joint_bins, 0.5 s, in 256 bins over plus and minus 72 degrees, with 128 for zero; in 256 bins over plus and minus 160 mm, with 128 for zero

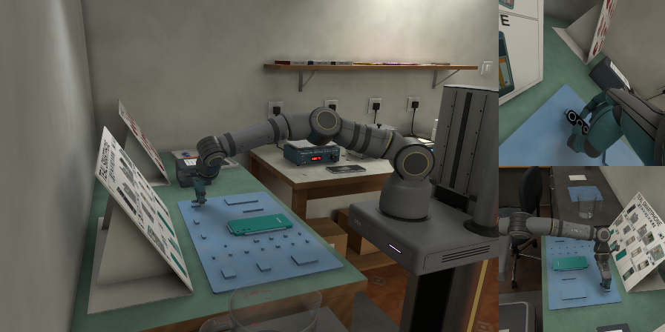R joints 29 66 39 48 -76 79 100, 606 -236 29, 0 -3 -100, -2 -100 3, 7, tips 15 25 91, 15 51 92, 5 37 57. Torso joints 522. Base. Camera 804 749 452, -32 -90 -30, -94 33 1

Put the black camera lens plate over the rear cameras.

129 112 135 162 131 132 152 0 128 128 128 128 128 128 128 128 128 128 128 128 128
